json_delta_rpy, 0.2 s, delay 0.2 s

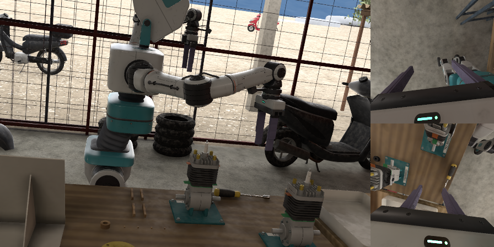R 490 -421 259, 4 -1 -100, -14 99 -2, 66. L 324 299 416, 0 0 -100, 0 -100 0, 128. Base. Camera -89 -1718 638, 21 95 -24, 97 -18 14

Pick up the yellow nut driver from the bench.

{"right": {"position": {"x": -18.7, "y": 25.8, "z": -32.4}, "rotation": {"roll": -0.7, "pitch": -4.3, "yaw": -1.4}, "grip": 0.69}}
